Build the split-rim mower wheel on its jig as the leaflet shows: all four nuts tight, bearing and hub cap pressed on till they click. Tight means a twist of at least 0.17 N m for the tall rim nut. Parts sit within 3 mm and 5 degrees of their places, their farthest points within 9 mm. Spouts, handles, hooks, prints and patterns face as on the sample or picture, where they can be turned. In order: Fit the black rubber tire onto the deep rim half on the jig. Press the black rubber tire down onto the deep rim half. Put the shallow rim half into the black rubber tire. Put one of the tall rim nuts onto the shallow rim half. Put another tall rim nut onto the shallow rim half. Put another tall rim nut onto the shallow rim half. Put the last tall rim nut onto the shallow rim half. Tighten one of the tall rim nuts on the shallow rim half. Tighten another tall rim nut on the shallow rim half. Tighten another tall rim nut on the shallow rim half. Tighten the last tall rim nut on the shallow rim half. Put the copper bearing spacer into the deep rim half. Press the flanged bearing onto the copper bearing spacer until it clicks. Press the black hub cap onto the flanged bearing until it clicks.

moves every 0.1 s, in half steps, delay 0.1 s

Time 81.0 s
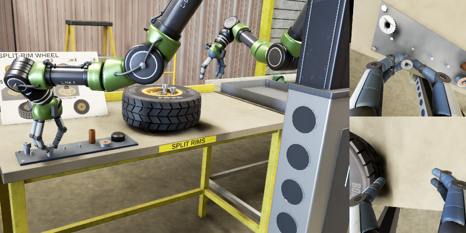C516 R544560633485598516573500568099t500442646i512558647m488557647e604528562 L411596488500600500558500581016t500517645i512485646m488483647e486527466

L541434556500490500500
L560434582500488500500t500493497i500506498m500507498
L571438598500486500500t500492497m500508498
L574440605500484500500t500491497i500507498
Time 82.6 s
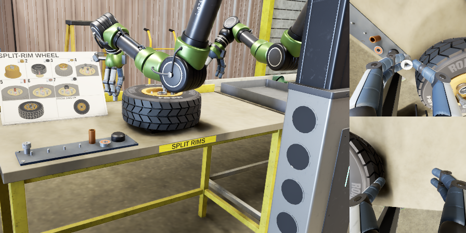C516 R544560633485598516573500568099t500442646i512558647m488557647e604528562 L452564550499600499530501596015t500517645i512485646m488483647e510534480

L579468611502484501500
L579474611502484501500
L579478611500484500500
L579488611501484498500
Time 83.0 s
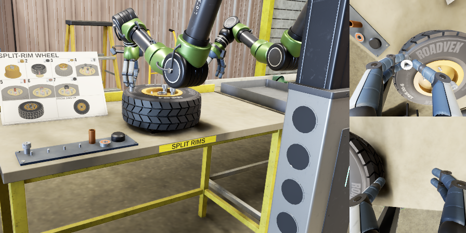C516 R544560633485598516573500568099t500442646i512558647m488557647e604528562 L464559569499600499521501598015t500517645i512485646m488483647e511533488

L578500610503484499500
L568518595503486499500
L551534570502488501500
L531536541
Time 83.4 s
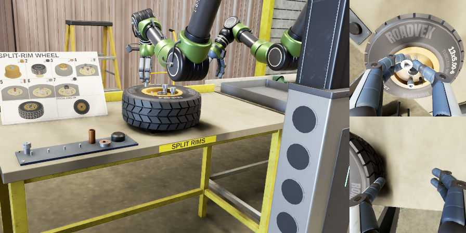C516 R544560633485598516573500568099t500442646i512558647m488557647e604528562 L476559587500600499512501599015t500517645i512485646m488483647e513530497

L514524518
L507510504
hold
hold
